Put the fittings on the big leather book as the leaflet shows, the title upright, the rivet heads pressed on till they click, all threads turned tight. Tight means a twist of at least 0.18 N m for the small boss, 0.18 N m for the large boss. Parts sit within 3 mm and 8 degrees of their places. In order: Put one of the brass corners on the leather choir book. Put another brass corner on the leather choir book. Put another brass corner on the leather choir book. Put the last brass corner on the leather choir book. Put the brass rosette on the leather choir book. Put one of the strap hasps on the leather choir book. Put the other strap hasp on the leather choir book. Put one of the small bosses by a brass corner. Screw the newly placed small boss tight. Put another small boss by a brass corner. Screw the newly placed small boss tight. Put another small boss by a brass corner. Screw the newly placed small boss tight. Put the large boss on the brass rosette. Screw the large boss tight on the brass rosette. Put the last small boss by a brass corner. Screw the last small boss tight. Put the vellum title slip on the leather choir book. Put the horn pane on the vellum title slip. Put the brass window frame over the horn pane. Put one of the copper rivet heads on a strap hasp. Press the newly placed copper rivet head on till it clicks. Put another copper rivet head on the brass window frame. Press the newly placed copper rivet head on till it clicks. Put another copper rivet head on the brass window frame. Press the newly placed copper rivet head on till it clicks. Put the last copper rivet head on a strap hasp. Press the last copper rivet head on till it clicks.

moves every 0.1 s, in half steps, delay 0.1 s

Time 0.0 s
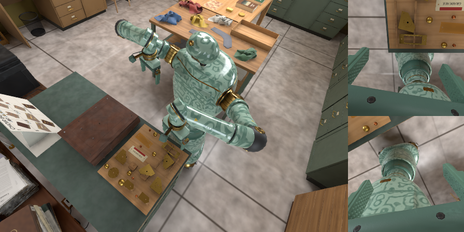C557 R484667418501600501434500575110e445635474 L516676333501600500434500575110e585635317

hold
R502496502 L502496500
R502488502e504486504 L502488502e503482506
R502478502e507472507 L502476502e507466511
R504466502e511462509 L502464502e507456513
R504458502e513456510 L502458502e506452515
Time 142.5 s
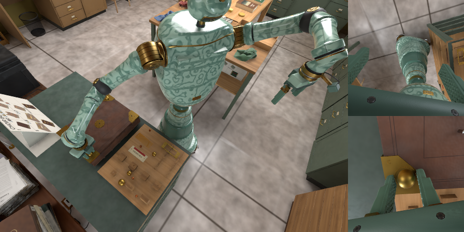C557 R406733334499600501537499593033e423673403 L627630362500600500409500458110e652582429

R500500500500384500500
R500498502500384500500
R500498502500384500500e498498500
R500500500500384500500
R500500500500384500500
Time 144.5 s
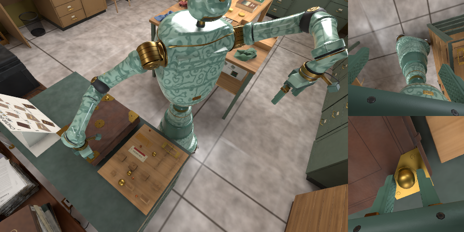C557 R406733334499600502574502432033e421670403 L627630362500600500409500458110e652582429

R500500500500388500500
R500500500500416500500e502504500
R500498500500448500467
R500498500500476500500
hold
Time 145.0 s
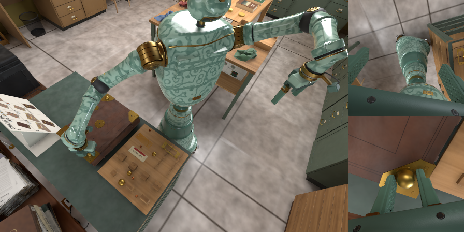C557 R406733334499600502600501500032e421670403 L627630362500600500409500458110e652582429

hold
R500500500500508500500
R500500500500548500500
R500500500498592500500
R500500500498612500500
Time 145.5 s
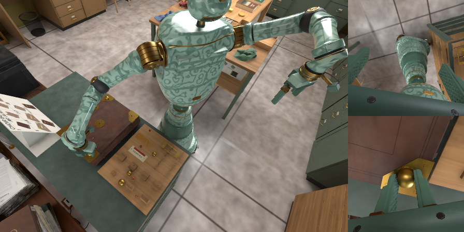C557 R406733334499600502598501479025e421670403 L628630362500600500409500458110e652582429

R500500500500616500500e504506500
R500500502500616498500
R500500500500616500500
R500500500500616500500
R500500500500616500500e504504500
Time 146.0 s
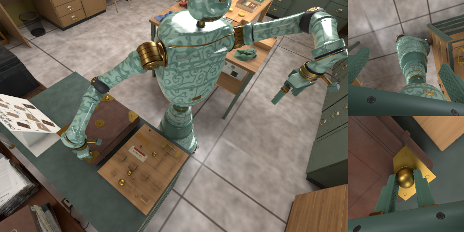C557 R406733334499600502527502404025e421670403 L628630362500600500409500458110e652582429

R500500500500618500500
R500500500500616500500
R500500500500616500500e504504500
R500500502500616500500
R500500500500616500500
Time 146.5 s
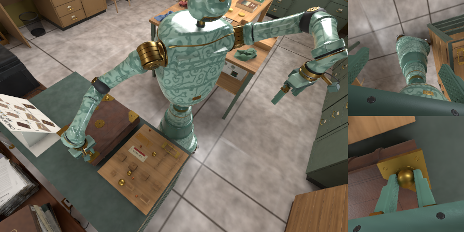C557 R406733334500600502427501431025e422671403 L628630362500600500409500458110e652582429

R500500500500616500500
R500500500500616500500e504506500
R500500500500616500500
R500500500500618500500
R500500500500614500500e506506503
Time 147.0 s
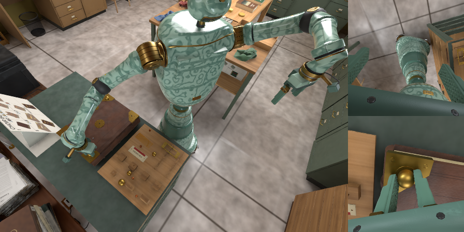C557 R406733334500600502405499532025e422672403 L628630362500600500409500458110e652582429

R500500500500600500500
R500500500500586500500
R500500502500580500500
R500500502500578500500
R500500500500578500500e506508503
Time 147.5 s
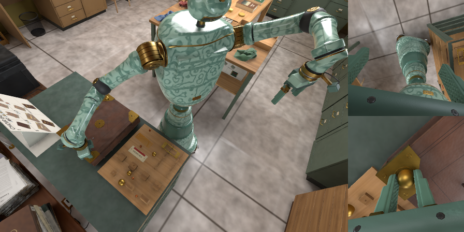C557 R406733334500600501463499593025e422672403 L628630362500600500409500458110e652582429

R500500500500578500500
R500500500500578500500
R500500500500580500500
R500500500500580502500
R500500500500572500500
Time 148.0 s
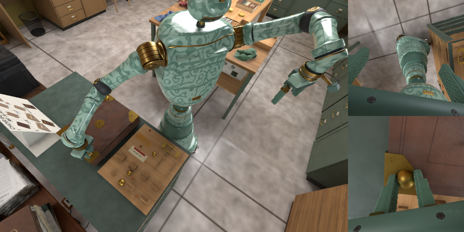C557 R406733334500600501534499594025e423673403 L627630362500600500409500458110e652582429

R500500500500546500500e506506501
hold
hold
hold
R500500502500502500510
hold
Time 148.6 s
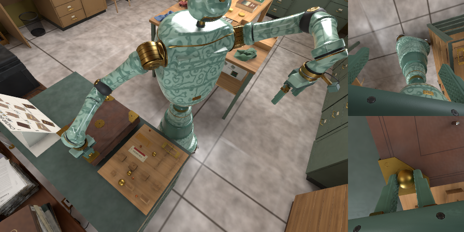C557 R406733334500600501558499582025e424674403 L628630362500600500409500458110e652582429

hold
R500498500
R500484500500494500500
R500458500500486500500
R502430500500476500500
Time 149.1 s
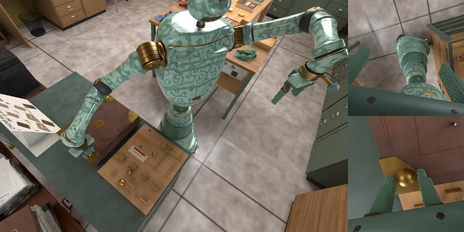C557 R406731334500600501556499583035e423674403 L627630362500600500409500458110e652582429

R504406500500468500500
R520398504500460500507
R541402507500456500500e475456507
R567422510500454498500e481466506
R591452515502450498500e487478505
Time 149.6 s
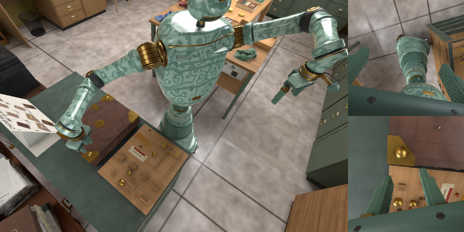C557 R411709334499600500529500596042e416663405 L627630362500600500409500458110e652582429

R607484516502446500500e496492502
R611508517502444500500e502504496
R611526517502444498500e509516491
R607538516502446498500e514526487
R605544516500446498500e518532484
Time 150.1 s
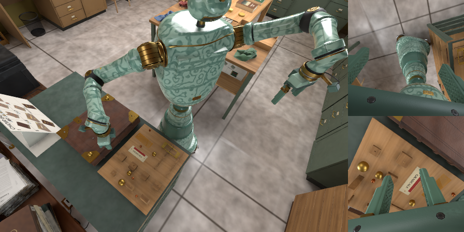C557 R440706339498600501476499597042e416662405 L628630362500600500409500458110e652582429

R603550516500448496500e522536480
R601554516500448498500e529540477
R599558513500448498500e535546478
R597560513498450498500e545554479
R597562513498452498500e554560484
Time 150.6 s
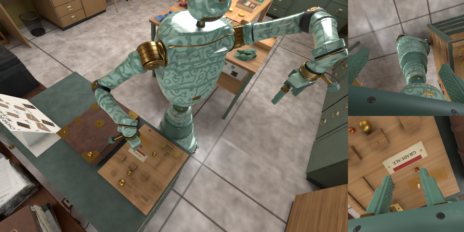C557 R464719342499600501437498578042e422672399 L627630362500600500409500458110e652582429

R595564513500452498500e560562489
R593566515500452498500e565560493
R583560514498458498500e561552499
R565546510498466498500e548538500
R544530505500478498500
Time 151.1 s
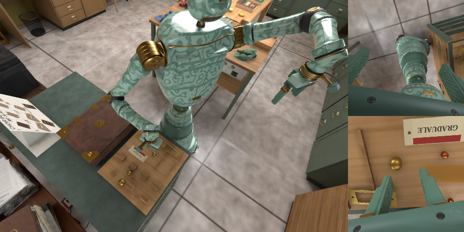C557 R490737346499600501409499542042e438687396 L628630362500600500409500458110e652582429

R520514502
hold
R500500502498500500500
hold
hold
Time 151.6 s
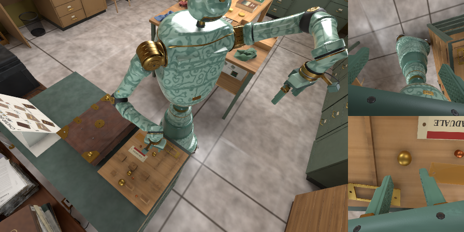C557 R494740347500600501406499535042e442690396 L627630362500600500409500458110e652582429

R493516489
R488532479
R490538479
R493534487
R496530496
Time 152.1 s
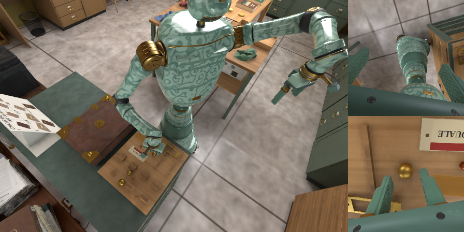C557 R492747343500600501406499535042e443691396 L627630362500600500409500458110e652582429

R500526500500500500460
R500514502500500500460
R500504500500500500462
hold
hold
hold
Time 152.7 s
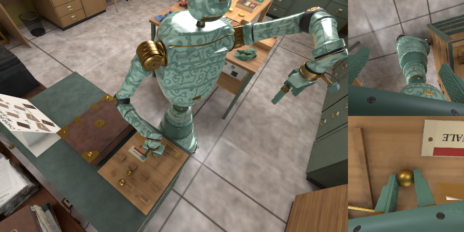C557 R492751343500600501406499535024e445692396 L628630362500600500409500458110e652582429

R492472501500484500500
R477444503500466500500
R446432512500448500500e434450500
R417434523500434500500e414430516
R396446526500426500500e410418532
